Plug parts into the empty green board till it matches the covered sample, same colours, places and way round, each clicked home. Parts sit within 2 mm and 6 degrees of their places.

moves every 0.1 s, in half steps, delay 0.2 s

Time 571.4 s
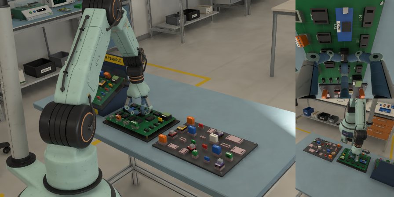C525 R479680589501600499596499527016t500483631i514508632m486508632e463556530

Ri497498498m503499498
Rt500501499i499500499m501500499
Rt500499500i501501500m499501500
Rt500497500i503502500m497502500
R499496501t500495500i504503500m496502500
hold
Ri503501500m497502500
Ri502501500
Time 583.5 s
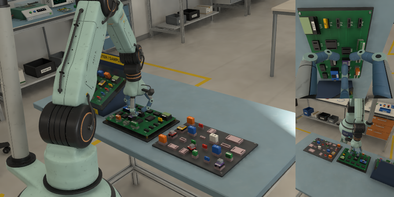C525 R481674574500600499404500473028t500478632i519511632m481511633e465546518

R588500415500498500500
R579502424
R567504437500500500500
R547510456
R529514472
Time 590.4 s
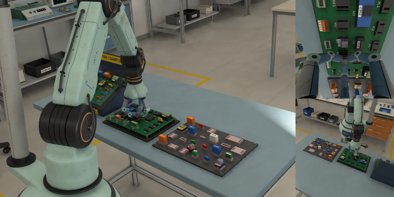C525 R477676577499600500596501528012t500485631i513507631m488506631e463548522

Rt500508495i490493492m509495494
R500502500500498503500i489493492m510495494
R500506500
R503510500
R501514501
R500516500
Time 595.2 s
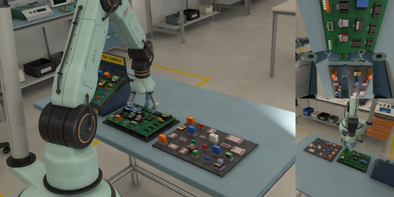C525 R486667569497600501596503528030t500477633i520511633m480511633e465542513

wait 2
Rt500498502i502501502m498501502
Rt500486510i513507510m487507510
Rt500465516i531518516m469518516
Rt500456512i543525511m457525511
Rt500458503i537522503m463522503
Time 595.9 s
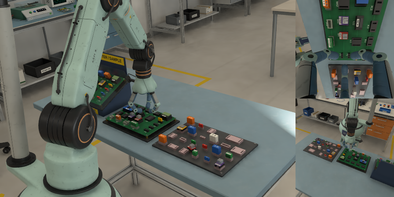C525 R486667569497600500596502528048t500468640i528516640m472516640e465542513

Rt500475497
hold
Rt500497499
Rt500499500i501500499
R501498499t500513500i490494499m510494499
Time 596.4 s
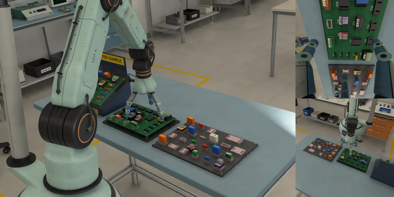C525 R486667569497600500596502528142t500418646i570541647m430541647e465542513

R503490497t500513500
R512486490t500510499i491495499m508495499
R526490475t500506500i491495500m509495500
R545496457t500505500i490494500m510494500
R563498441t500505500i490494500m510494500
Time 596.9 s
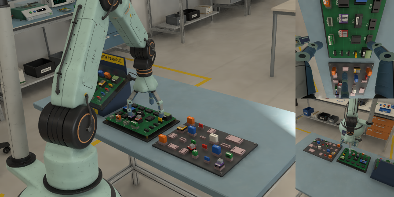C525 R489665566497600500596502528118t500433647i558533647m442534647e465540510

R575498431500500497500t500506500i490494500m510494500
R581500425t500507500i490494500m510494500
R584500422t500508500i490494500m510494500
R585502421t500508500i490494500m510494500
R585500423497502497500t500509500i490494500m510494500
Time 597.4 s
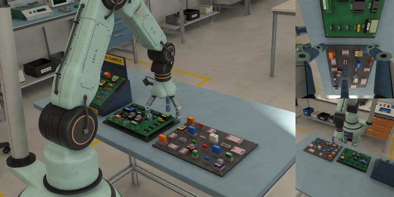C525 R509665547498600501596502528087t500443647i542524647m458524647e472538501

R586500422t500509500i490494500m511494500
R586500419497500497500t500511500i489494500m511494500
R585500421t500512500i489494500m511494500
R581502425t500512500i490494500m510494500
R573506434t500512500i495497500m505497500
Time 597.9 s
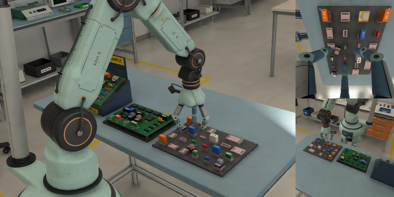C525 R532665526499600500596501528052t500459647i526515647m474515647e481540494

R558516447497500497500t500513500i496498500m504498500
R541530462t500503499i496498498m504497498
R523532478t500508496i487492494m513492494
R508526491t500504499i496498499m504498499
R501516499t500511497i491495496m509495496
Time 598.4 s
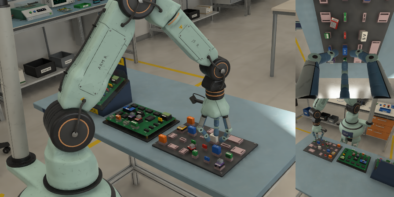C525 R546670513499600499596501528027t500473645i516509645m484509645e491544491

Rt500515494i485492491m515492491
Rt500498502i507504503m493504503
hold
hold
hold
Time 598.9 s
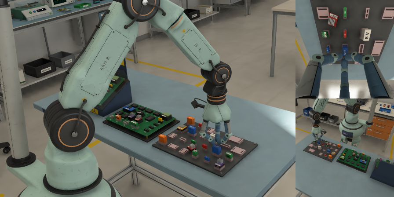C525 R546672513500600499596501528019t500480645i514508645m486508645e492545492

hold
R501510501
R501520501
R500524500
R500522500501500501500
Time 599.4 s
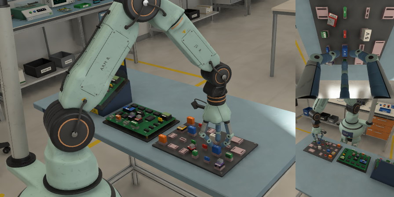C525 R546674513500600499596501528029t500477647i519511647m481511647e493546492

R500516500
R500510500
R500506500
hold
hold
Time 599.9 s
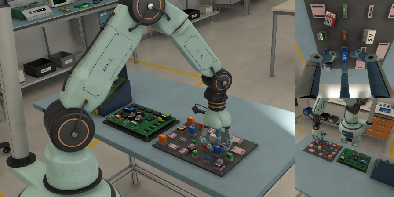C525 R546678513499600500596501528029t500477647i519511647m481511647e495548493

hold
Rt500505500i496498500m505498500
hold
Rt500505500i496497500m505497500
Rt500505500i496497500m505497500
Rt500505500i496497500m505497500
Rt500500499i498499500m501499500
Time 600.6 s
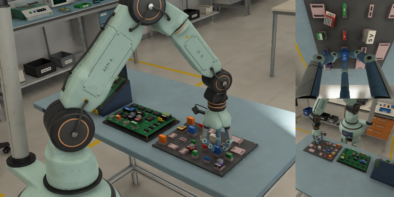C525 R546678513499600500596501528019t500482647i516509647m485509647e495548493

Rt500506497i492496496m508495495
Rt500512494i485491491m516491490
Rt500517491i480488486m521488486
Rt500516492i480489487m519489487
R500496500t500515492i481489488m518489488
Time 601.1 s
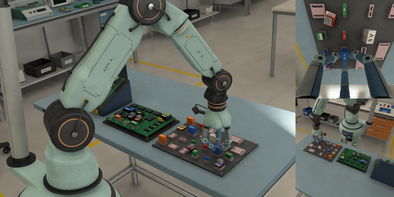C525 R546678513499600500596501528014t500485646i513507646m488507646e495548493

R500488500
R496474504500496500500
R491460513500488500500
R478454529500472500500
R464458548500454500500
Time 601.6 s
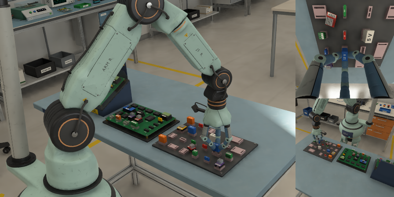C525 R546674514499600500595501530013t500485646i513507646m489507646e492546492

R453472565500438500500
R443486578500424500500
R439496583500420500500
R438498587500418500500
R439500586500418500500
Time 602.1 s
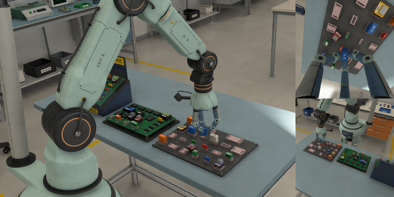C525 R534667530500600499566501575013t500485646i513507646m489507646e482542498

R438500584499418501500
R437500586499418501500
R438500584500418500500
R438500584501418501500
R437500586499418501500i481488488m517489489
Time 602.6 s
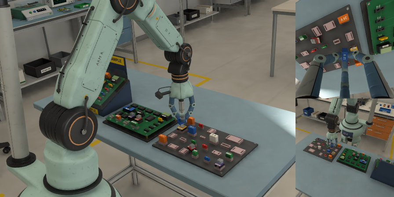C525 R517666553501600498494502600013t500485646i513507646m489507646e476543507

R438500584499418501500
R437500586501416501500
R437500586501418501500
R437500586499418501500
R438500584499418501500
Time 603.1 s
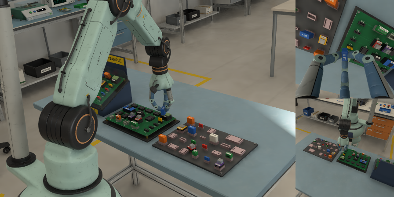C525 R500666576501600498424502566013t500485646i513507646m489507646e469548519

R437500586499416501500
R442508577500424500500
R449520570501432501500
R461526554501446501500
R474524536500464500500
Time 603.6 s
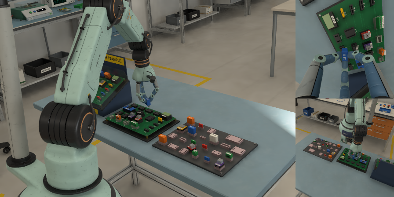C525 R483668599502600497400502496013t500485646i513507646m489507646e463558532

R486514517500482500500
R495506506t500510495i487491492m511492494
hold
R500500500501500501500
Rt500511495
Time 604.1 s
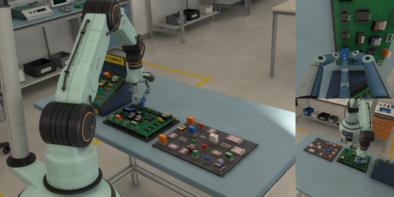C525 R478672606502600497404501473013t500485646i513507646m488507646e461562536

hold
hold
R500502500501498501500
R501504501502498504500
R501508501
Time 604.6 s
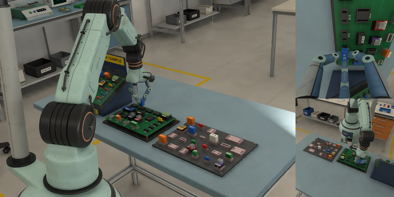C525 R478672606501600498404500472013t500484646i513507646m488507646e462562536

R500510500
R499514499
R499520499
R500524500t500512494i487490492m512492493
R501528499t500514493i485489490m514491491
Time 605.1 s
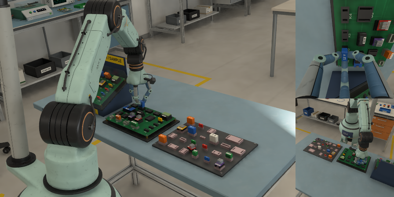C525 R478674606499600499404499472013t500485646i513507646m488507646e462563536

R501526499t500515492i483488489m516490490
R501516499i481489489m519489488
R501506499t500514493
R501494499
R500494497
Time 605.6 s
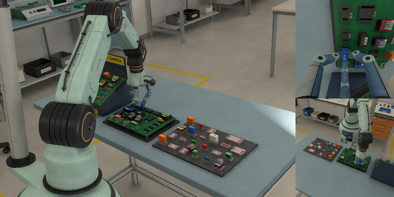C525 R478676606500600499404499472013t500486645i513508645m489507645e462564537

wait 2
R501496499t500508497i490494495m510494495
Rt500501500i499500500m501500500
Rt500498500i502501500m498501500
Rt500496499i503502499m497502499
R500498500t500494499i505502499m494503499
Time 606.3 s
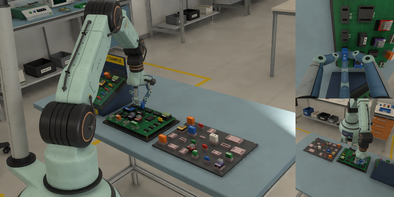C525 R478675606499600499404499472016t500484646i514509647m487508647e462563537

Rt500494500i505502500m494503500
Rt500497501
Rm498501501
R500496500
R500490500
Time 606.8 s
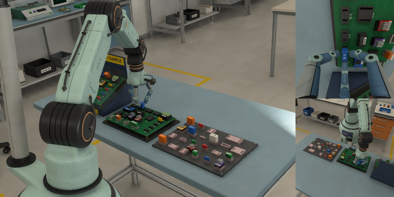C525 R479675606499600499404499472029t500477646i519511646m480512646e462563537

R501480499
R505468494500502500500
R519468485500512500500
R539482470500524500500
R563492455500536500500
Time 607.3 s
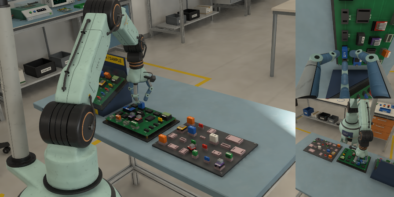C525 R480669605499600499404499473030t500477646i519511646m480512647e463560534

R584498439500548500500
R596498429500556500500
R601500424500558500500
R602500426499560499500
R603500424499562499500
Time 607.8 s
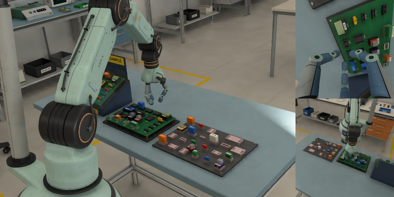C525 R500668590499600500401499515030t500477646i519511646m480512647e473554524

R595504427500556500500
R585514435500550500500
R568520451499540499500
R543520469499526499500
R522514482499512499500
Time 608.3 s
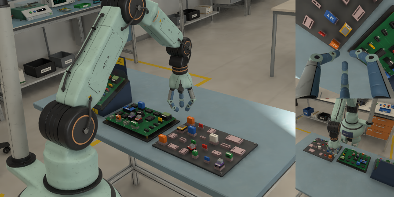C525 R525670570499600500422499563030t500477646i519511646m480512647e484554517

R508508494
hold
hold
hold
hold
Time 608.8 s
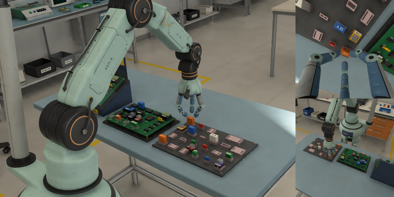C525 R530672567499600499428500569030t500477646i519511646m480512647e485555516

R500510500501502499500
R500518500
R500524500
R500524500
R500518500
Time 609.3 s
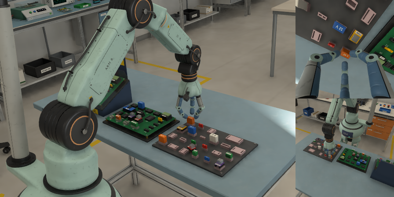C525 R530676567500600500428500570030t500477646i519511646m480512647e486557517

R500510500
R500504500
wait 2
Rt500505500i497498500m505497499
hold
Rt500505500i497498500m504497500
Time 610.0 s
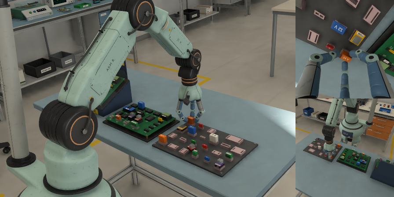C525 R530678567500600500428500570029t500478646i519511646m480512647e487558518

Rt500505500i496498500m504498500
Rt500505500m504498500
Rt500499500i496498500m504498500
Rt500503498i497498498m503498498
R499502501t500510495i489494494m511494494
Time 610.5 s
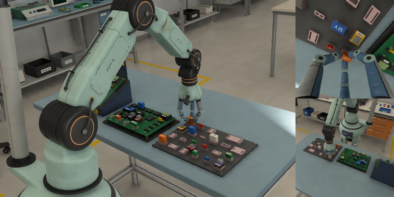C525 R530678567500600500428500570017t500484647i515509647m486508647e487558518

Rt500516492i483490489m517490489
Rt500516492i481489488m519489488
R500496500
R499488499
R496474502500504500500i482490489
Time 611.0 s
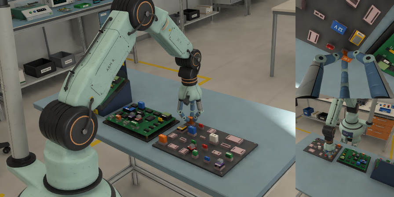C525 R530678567500600500428500570013t500486646i514508645m488507646e487558518

R490458507499512501500
R481448515500526500500
R471444522500544500500
R460450531500562500500
R450466539500574500500
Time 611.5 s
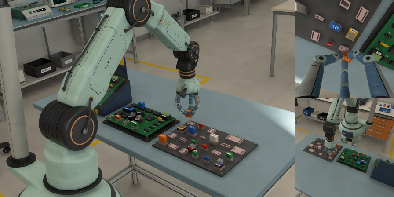C525 R527668570500600500439500579013t500486646i514508645m488507646e482552516

R448482541500580500500
R446494543500582500500
R446498543500584500500
R446500540501582501500
R446500540501582501500
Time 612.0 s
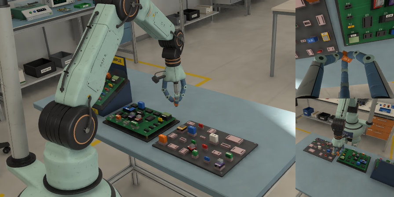C525 R513662580501600499506501600013t500486646i514508645m488507646e475551519

R448500541500582500500
R446500543500582500500
R445500542500582500500
R448500541501582499500
R448500541501582499500
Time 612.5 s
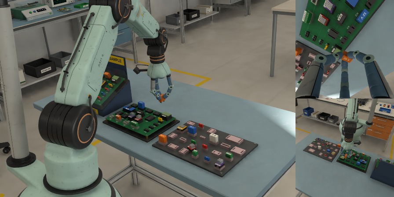C525 R499662592501600498574501567013t500486646i514508645m488507646e469554526

R446500540501580499500
R445500542501582499500
R445500542501584499500
R448502541501582499500
R449506540501578499500
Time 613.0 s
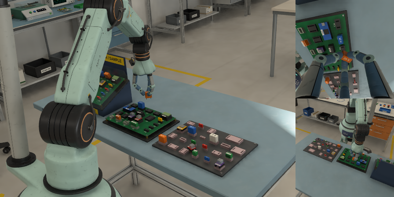C525 R484662603501600497600499496013t500486646i514508645m488507646e462558532

R452516537501572499500
R461526530501560499500
R472540521501544499500
R485540513503526500500
R495528506t500514493m519490488
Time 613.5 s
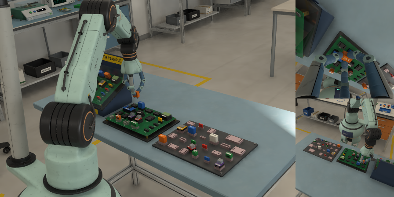C525 R472666613502600496577497436013t500486646i514508645m488507646e457565539

R500516500
R500506500500500500500
hold
hold
hold
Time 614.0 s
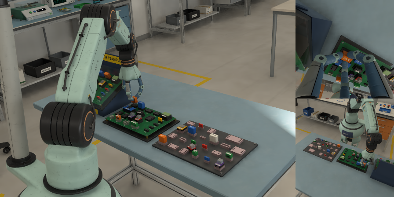C525 R470672614501600497572497430013t500487646i514508645m488507646e457567540

hold
R499504501499498499500
R497506503497498497500
R496508502497498497500
R497510500
R500516500
R500520500
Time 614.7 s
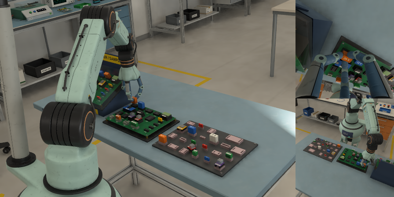C525 R470673614503600495573495431013t500487646i514508645m488507646e457569542

R500524500
R501530499
R501526499
R501518499
R500508500
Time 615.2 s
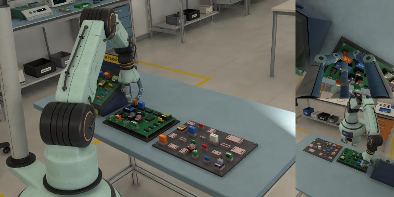C525 R470676614503600496573495431012t500487645i513508645m488507645e457570542

R500498500
R500496500
hold
hold
Rt500507497i490494495m510495495
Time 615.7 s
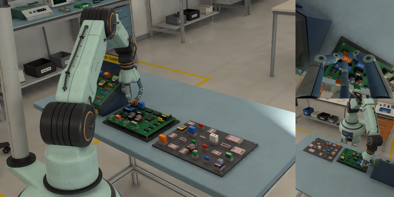C525 R470675614503600495573495431013t500487646i514508645m487507646e457570542

Rt500500499i499500500m501500500
R500498500t500498500i502501500m498501500
Rt500497500i503502500m497502500
Rm498501499
hold
Rt500498500m499501500
R500500500t500497500m498501501
R500496500t500497501
R500488500
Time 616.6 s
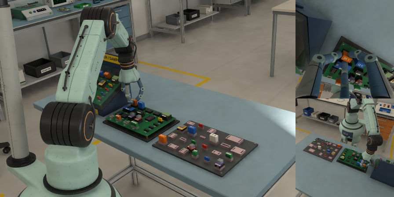C525 R470675614503600496573495431022t500482646i517510646m484509645e457569542

R505478494i501500501
R512470484
R527472465
R543482445
R560492424
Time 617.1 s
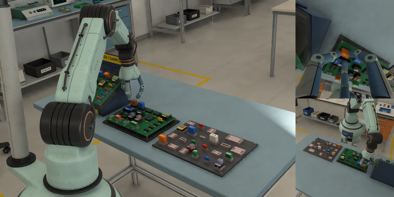C525 R472670612503600496573495431025t500480647i518510647m483510646e458564538

R572496408500500503500
R577498402
R579500401
R577500402500500500500
R577500400
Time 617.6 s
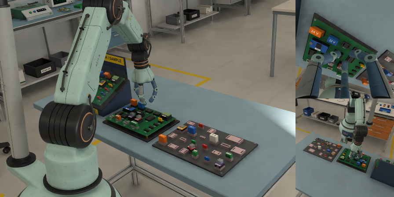C525 R489668589501600497573497431025t500480647i518510647m483510646e467552524

R578500398500502500500
R579500401
R579500401500500500500
R579500401
R577500400
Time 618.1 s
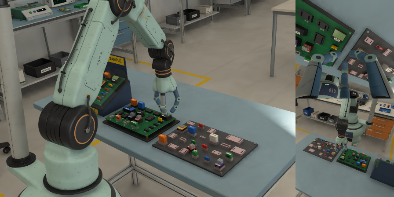C525 R510668562501600498572498431025t500480647i518510647m483510646e475544510

R577500400
R580500399500500500500
R579500401
R579500401
R576500401499500501500
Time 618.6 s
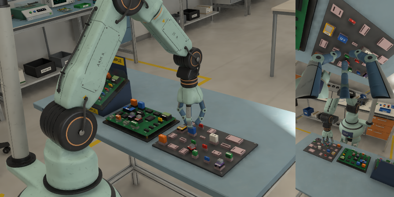C525 R532668534500600499572500431025t500480647i518510647m483510646e484543498

R573506404
R566514417
R551520436
R532520459
R516514477
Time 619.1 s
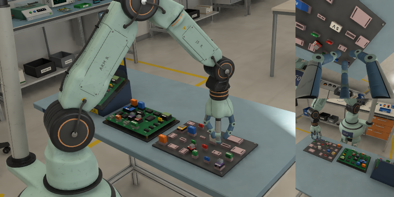C525 R551670509498600500572501431025t500480647i518510647m483510646e494546489

R505506491
hold
hold
hold
hold
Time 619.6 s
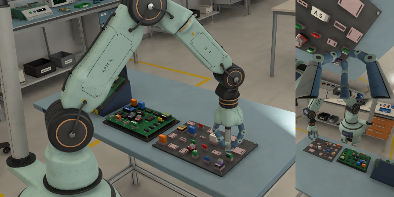C525 R554672505499600499572500431025t500480647i518510647m483510646e496547489

R501512501
R501524501
R501530501
R500530500501502499500
R500522500
R500514500500500500500
